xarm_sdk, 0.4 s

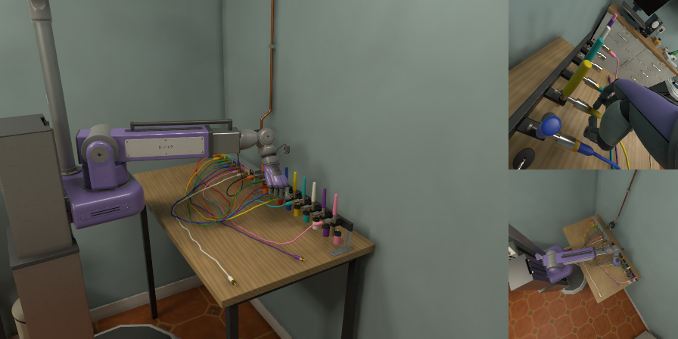R 596 -247 101, 6 12 -99, -14 -98 -13, 0, tips 16 34 105, 19 62 104, 7 33 71, -8 28 66, -17 31 57. Base. Camera -190 -1332 742, 49 79 -36, 85 -53 0
arm.set_servo_cartesian([595.7, -247.3, 100.5, -172.5, -2.3, -8.5])
arm.set_gripper_position(0)
arm.move_thumb(15.7, 33.9, 104.5)
arm.move_index(18.8, 61.6, 103.8)
arm.move_middle(6.9, 32.6, 70.5)
arm.move_ring(-7.7, 28.3, 65.6)
arm.move_little(-16.8, 30.8, 56.5)
base.move(0.0, 0.0, 0.0)

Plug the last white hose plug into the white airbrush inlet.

arm.set_servo_cartesian([558.0, -266.0, 136.0, -172.5, -2.0, -13.1])
arm.set_gripper_position(59)
arm.move_thumb(16.7, 29.3, 104.0)
arm.move_index(17.6, 65.9, 105.2)
arm.move_middle(5.9, 36.3, 84.9)
arm.move_ring(-8.7, 30.1, 73.3)
arm.move_little(-17.5, 31.4, 65.0)
base.move(0.2, 0.0, 0.0)
